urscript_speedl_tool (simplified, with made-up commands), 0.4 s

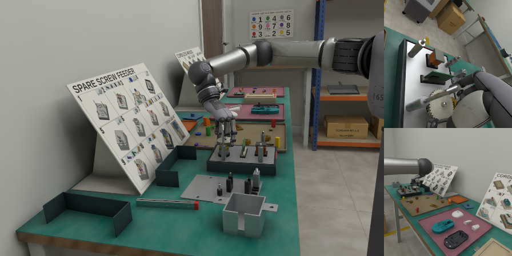R 74 302 828, 0 100 0, 50 0 -87, 30, tips 12 10 105, 13 70 106, 5 37 53, -8 36 47. Base. Camera 369, -2 30 95, 100 6 0

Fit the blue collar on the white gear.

speedl(in_tool([0.001, 0.000, -0.005, 0.00, 0.00, 0.00]), a=5)
rq_move(137)
set_thumb([0.000, -0.008, 0.000])
set_index([0.000, 0.005, 0.000])
set_middle([0.000, -0.003, 0.018])
set_ring([0.000, -0.004, 0.014])
set_base([0.000, 0.000, 0.000])
